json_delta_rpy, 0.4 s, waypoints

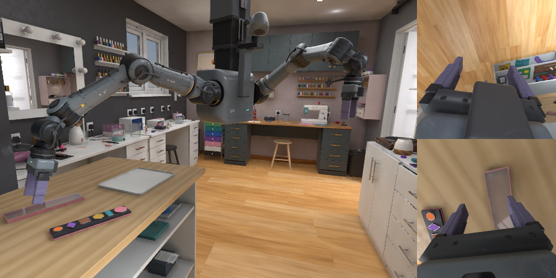R -35 -917 69, 0 -27 -96, -100 -2 0, 81. L 592 49 311, 0 0 -100, 0 -100 0, 94. Base. Camera 866 -1084 401, -67 72 -19, 73 68 2

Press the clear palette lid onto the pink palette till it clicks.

{"right": {"position": {"x": -31.4, "y": -3.3, "z": -7.5}, "rotation": {"roll": -4.3, "pitch": -0.2, "yaw": 1.6}}, "left": {"position": {"x": 0.0, "y": 0.0, "z": 0.1}, "rotation": {"roll": 0.1, "pitch": 0.0, "yaw": 0.0}}}
